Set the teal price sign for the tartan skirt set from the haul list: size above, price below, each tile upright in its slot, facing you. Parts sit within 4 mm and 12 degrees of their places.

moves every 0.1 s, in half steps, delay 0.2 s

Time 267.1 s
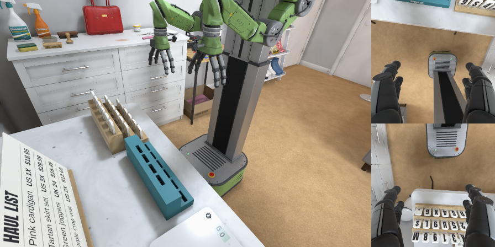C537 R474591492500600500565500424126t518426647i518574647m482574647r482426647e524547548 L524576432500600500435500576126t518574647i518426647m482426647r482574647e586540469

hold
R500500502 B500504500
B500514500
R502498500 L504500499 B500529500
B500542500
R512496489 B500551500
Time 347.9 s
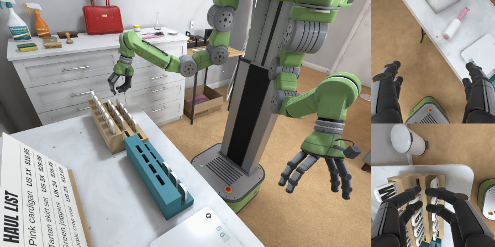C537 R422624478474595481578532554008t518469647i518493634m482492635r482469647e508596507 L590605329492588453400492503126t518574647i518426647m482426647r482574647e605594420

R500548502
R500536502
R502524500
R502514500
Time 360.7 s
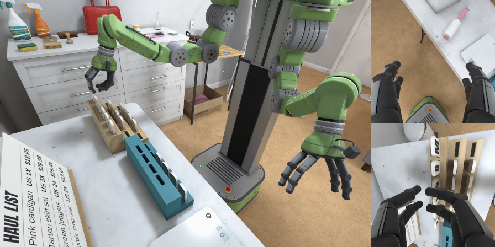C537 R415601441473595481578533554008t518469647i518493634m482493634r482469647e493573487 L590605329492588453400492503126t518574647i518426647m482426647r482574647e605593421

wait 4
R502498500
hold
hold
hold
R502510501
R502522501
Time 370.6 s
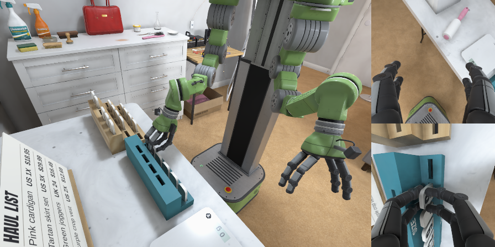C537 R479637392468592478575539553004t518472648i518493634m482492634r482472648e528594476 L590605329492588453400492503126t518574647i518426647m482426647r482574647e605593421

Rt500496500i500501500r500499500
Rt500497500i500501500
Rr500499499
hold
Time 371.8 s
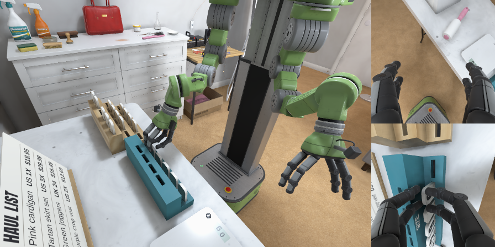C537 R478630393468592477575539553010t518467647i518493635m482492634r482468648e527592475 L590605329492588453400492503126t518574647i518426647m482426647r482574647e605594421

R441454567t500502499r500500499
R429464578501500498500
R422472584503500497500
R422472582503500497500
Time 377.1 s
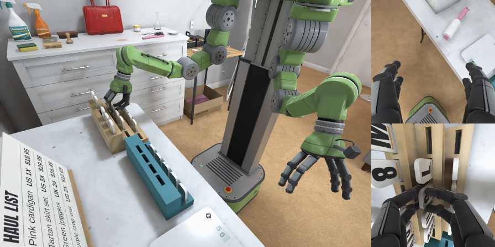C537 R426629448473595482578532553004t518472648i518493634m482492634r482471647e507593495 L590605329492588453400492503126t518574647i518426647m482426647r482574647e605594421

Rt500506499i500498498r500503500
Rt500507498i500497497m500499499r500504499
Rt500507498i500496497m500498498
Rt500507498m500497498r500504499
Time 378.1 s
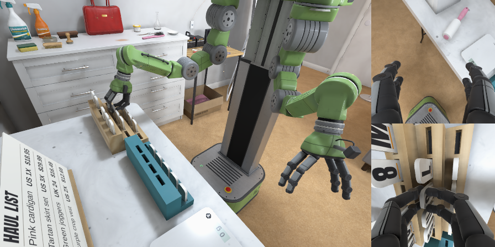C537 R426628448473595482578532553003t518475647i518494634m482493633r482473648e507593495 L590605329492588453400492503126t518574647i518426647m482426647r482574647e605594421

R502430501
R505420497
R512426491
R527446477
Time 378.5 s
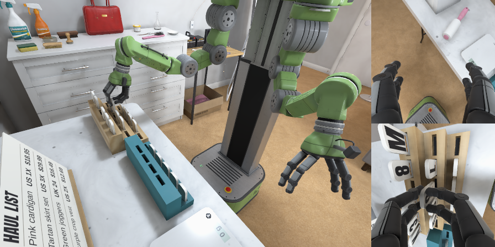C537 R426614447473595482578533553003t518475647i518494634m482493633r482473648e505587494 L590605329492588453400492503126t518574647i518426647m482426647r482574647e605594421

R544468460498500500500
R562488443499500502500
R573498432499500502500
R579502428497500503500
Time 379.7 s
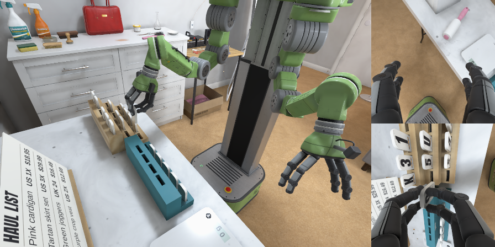C537 R462609413468592479576539552003t518475647i518494634m482493633r482473648e521588483 L590605329492588453400492503126t518574647i518426647m482426647r482574647e605593421

R536502470498500500500
R530504474
R526508479
R521518484
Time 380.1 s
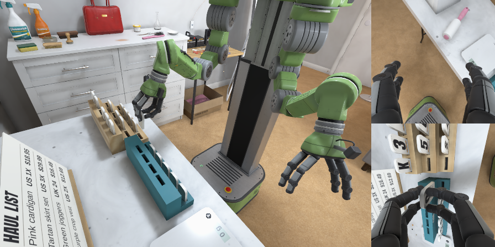C537 R469610406467592478576539552003t518475647i518494634m482493633r482473648e524587480 L590605329492588453400492503126t518574647i518426647m482426647r482574647e605593421

R515524488
R509522494498500500500
R504518499
R502510501
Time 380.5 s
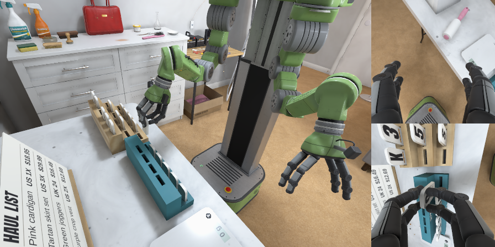C537 R472615404467592477576540552003t518475647i518494634m482493633r482473648e525589479 L590605329492588453400492503126t518574647i518426647m482426647r482574647e605593421

R500502502
hold
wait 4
R499500504
hold
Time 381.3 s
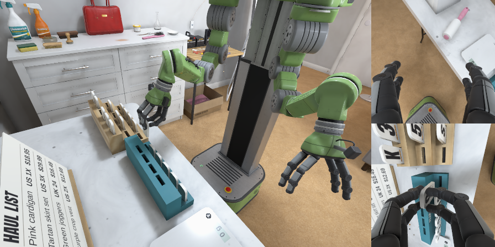C537 R472616404467592477576540552003t518475647i518494634m482493633r482473648e525590480 L590605329492588453400492503126t518574647i518426647m482426647r482574647e605593421

hold
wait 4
R500508502500498500500
R500520500500496500500
R500536500500494502500
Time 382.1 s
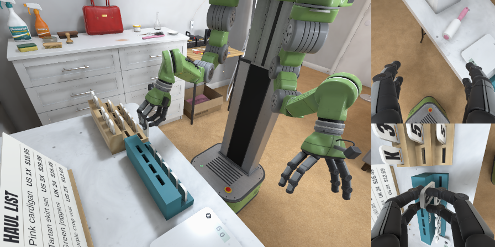C537 R472617404468592477575540553003t518475647i518494634m482493633r482473648e525590480 L590605329492588453400492503126t518574647i518426647m482426647r482574647e605593421

R500546500
R500548500500498500500
R500542500
R500536502
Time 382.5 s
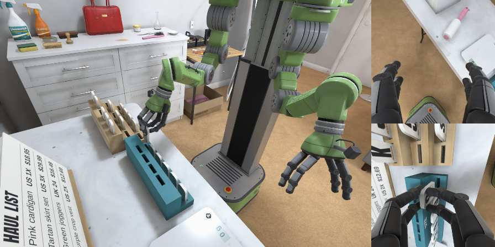C537 R471625403468592477574540555003t518475647i518494634m482493633r482473648e526594482 L590605329492588453400492503126t518574647i518426647m482426647r482574647e605593421

R501530504
R501522504
R500516502
R500516502
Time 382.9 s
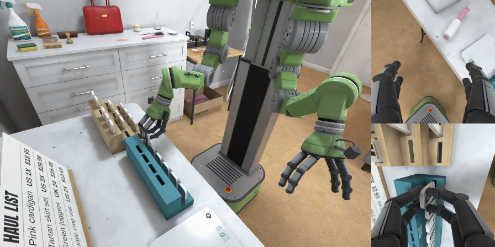C537 R471632403468592477574540555003t518475647i518494634m482493633r482473648e527596483 L590605329492588453400492503126t518574647i518426647m482426647r482574647e605593421

R500514502
R500514502
R500512502
R500508502
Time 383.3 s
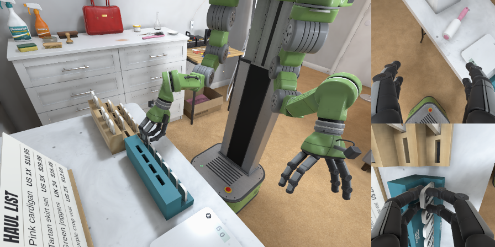C537 R471636403468592477574540555003t518475647i518494634m482493633r482473648e527597483 L590605329492588453400492503126t518574647i518426647m482426647r482574647e605593421

hold
hold
hold
Rt500496500i500499501m500500501r500497500
Ri500499500
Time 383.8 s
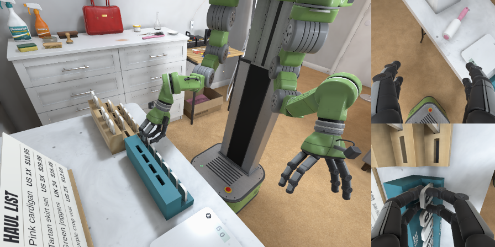C537 R471636403468592477574540555003t518475647i518494634m482493633r482473648e527598484 L590605329492588453400492503126t518574647i518426647m482426647r482574647e605593421

Rt500497499m500499501r500497500
Rt500497499m500500501r500497500
Rt500496500r500499500
Rr500499499
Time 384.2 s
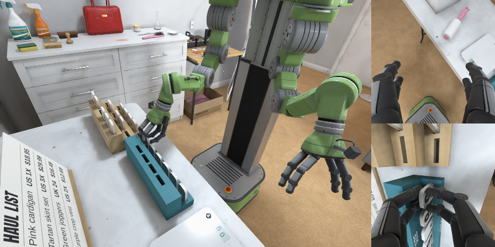C537 R471636403468592477574540555007t518471646i518493634m482493635r482470648e527598484 L590605329492588453400492503126t518574647i518426647m482426647r482574647e605593421

Rt500499500
hold
hold
R500490502
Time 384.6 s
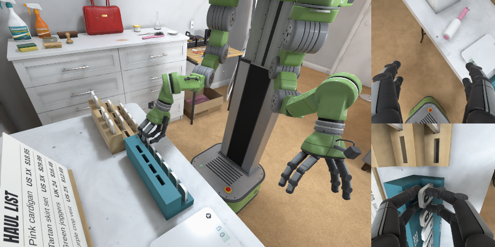C537 R471636403468592477574540555008t518469647i518493634m482493635r482469647e527598484 L590605329492588453400492503126t518574647i518426647m482426647r482574647e605593421

R499476502
R495452505
R490434511
R475426525
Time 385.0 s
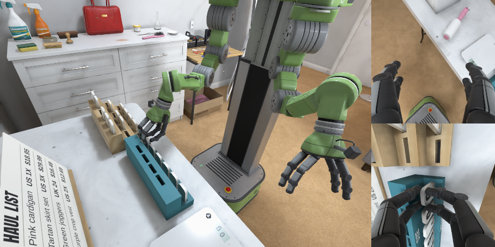C537 R471632403468592477574540555008t518469647i518493634m482493635r482469647e527596483 L590605329492588453400492503126t518574647i518426647m482426647r482574647e605593421

R458430539
R442442554501500498500
R431456563503502495500
R432464565505504495500
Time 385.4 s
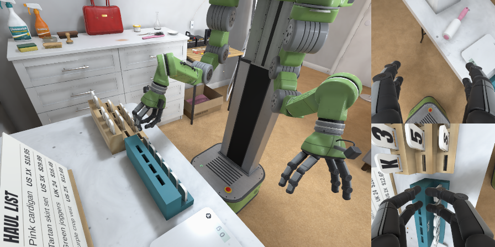C537 R462617412469592477574539555008t518469647i518493634m482493635r482469647e523591484 L590605329492588453400492503126t518574647i518426647m482426647r482574647e605593421

R435468562505502495500
R442470556503502497500
R445474551503502497500
R450474548501502498500
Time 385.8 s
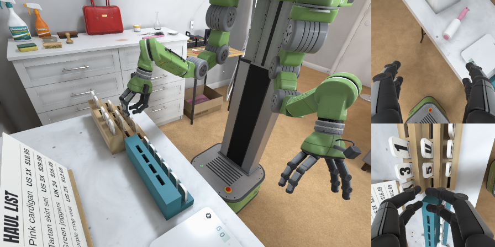C537 R450611423472594479576535554008t518469647i518493634m482493635r482469647e516587486 L590605329492588453400492503126t518574647i518426647m482426647r482574647e605593421

R455476542501502498500
R462482538
R465486534502502500500
R470492528
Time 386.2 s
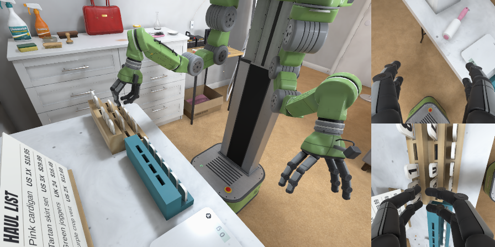C537 R441607431473594481577533554008t518469647i518493634m482493635r482469647e510583487 L590605329492588453400492503126t518574647i518426647m482426647r482574647e605593421

R475496525
R483506521
R486512516500500500500
R490516511
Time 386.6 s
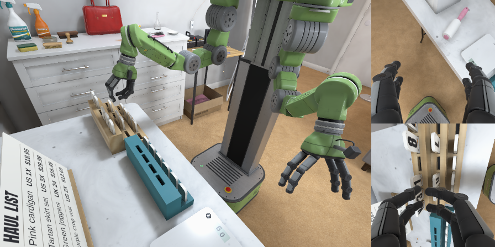C537 R435607436473595481578533554008t518469647i518493634m482493635r482469647e507582488 L590605329492588453400492503126t518574647i518426647m482426647r482574647e605593421

R496514507
R500510502
R500502502
hold
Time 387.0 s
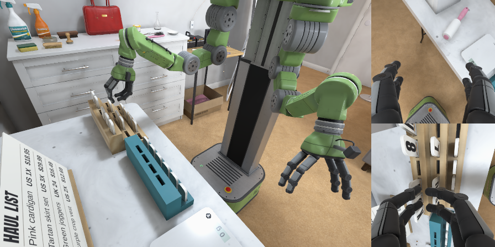C537 R434610438473595481578532554008t518469647i518493634m482493635r482469647e507584489 L590605329492588453400492503126t518574647i518426647m482426647r482574647e605593421

hold
hold
R502510500
R502522500
R502540500
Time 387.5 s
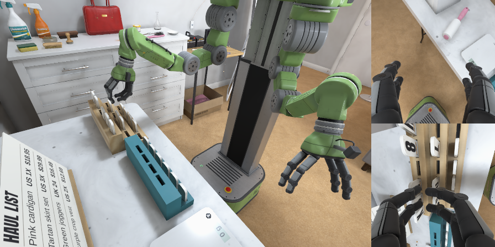C537 R434611438473595482578532554008t518469647i518493634m482493635r482469647e507584489 L590605329492588453400492503126t518574647i518426647m482426647r482574647e605593421

R500550500
R500556500
R500556502
R502548501
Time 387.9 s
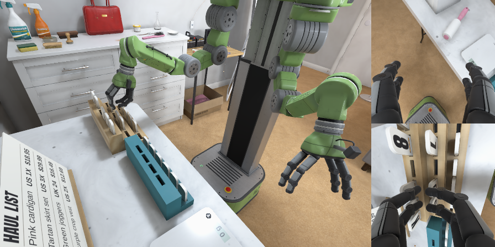C537 R433621437474595482578532554008t518469647i518493634m482493635r482469647e509589490 L590605329492588453400492503126t518574647i518426647m482426647r482574647e605593421

R500536502
R500522500
R500514502
R500506502
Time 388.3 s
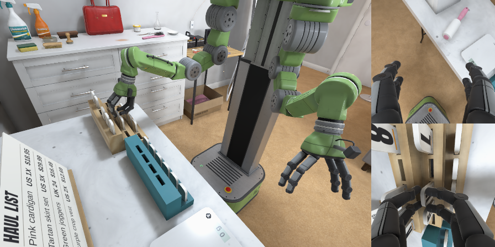C537 R433628437473595482578532554008t518469647i518493634m482493635r482469647e510592491 L590605329492588453400492503126t518574647i518426647m482426647r482574647e605593421

hold
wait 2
Rt500503501i500498499m500500499r500502501
hold
Rt500504501
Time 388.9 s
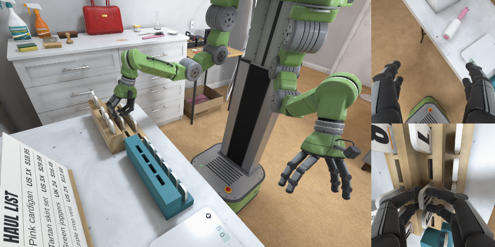C537 R433629437473595482578532554008t518469647i518493634m482493635r482469647e510593491 L590605329492588453400492503126t518574647i518426647m482426647r482574647e605593421

Rt500505500m500499499r500504500
Rt500506500
Rt500507499i500499499r500504500
Rm500499499r500504500
Ri500498498r500505499
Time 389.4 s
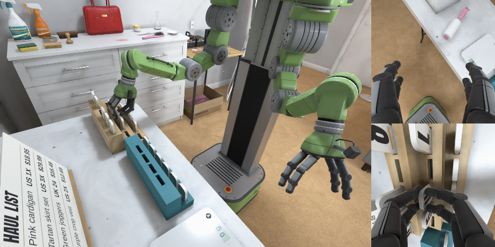C537 R433629437473595482578533554003t518474648i518493634m482492634r482472648e510593491 L590605329492588453400492503126t518574647i518426647m482426647r482574647e605593421

Rm500498498r500504499
Rt500504499
Rm500497497
hold
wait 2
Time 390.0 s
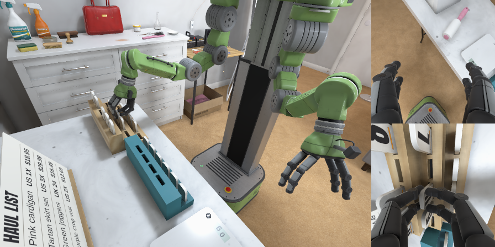C537 R433629437473595482578533554003t518474648i518493634m482493633r482473648e510593491 L590605329492588453400492503126t518574647i518426647m482426647r482574647e605593421

R502488501
R502474501
R500448500
R502426500
R505412495e482464486
R513412484e484462477
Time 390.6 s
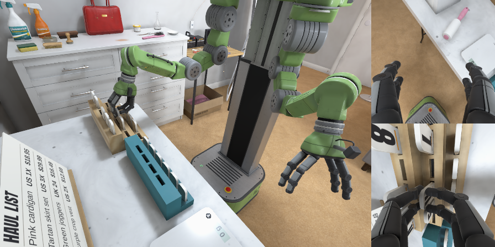C537 R433622437473595482578533554003t518474648i518493634m482493633r482473648e509589490 L590605329492588453400492503126t518574647i518426647m482426647r482574647e605593421

R526428464
R539448443
R553472425
R560480412
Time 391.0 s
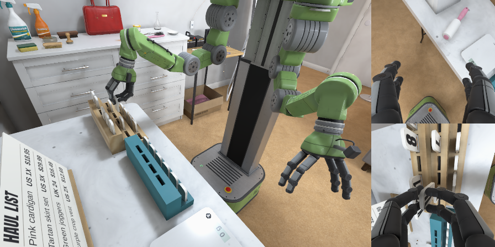C537 R438606430473595482578532554003t518474648i518493634m482493633r482473648e508582485 L590605329492588453400492503126t518574647i518426647m482426647r482574647e605593421

R566488409
R567488407
R567490407500500498500
R565490407
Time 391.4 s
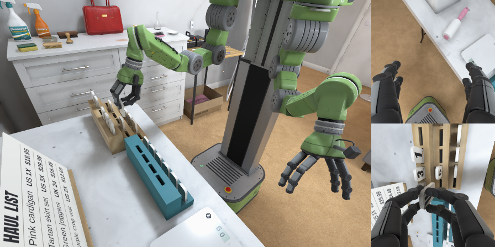C537 R449603414473595482578532554003t518474648i518493634m482493633r482473648e512578475 L590605329492588453400492503126t518574647i518426647m482426647r482574647e605593421

R565488407
R563490408
R562490412
R559490417
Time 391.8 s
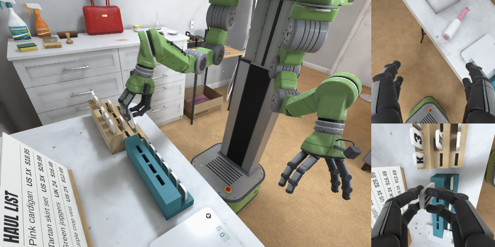C537 R463601394474595482578532554003t518474648i518493634m482493633r482473648e515572464 L590605329492588453400493503126t518574647i518426647m482426647r482574647e605593421

R555488424
R552490429
R547490434
R544492439
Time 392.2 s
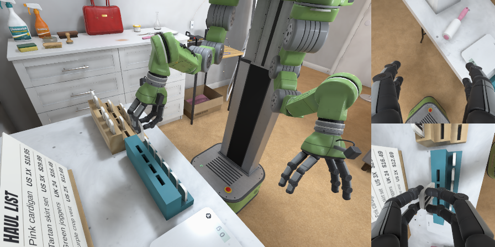C537 R474599376474595483578531554003t518474648i518493634m482493633r482473648e519565453 L590605329492588453400492503126t518574647i518426647m482426647r482574647e605593421

R540490445
R535492452
R530494457
R529498462
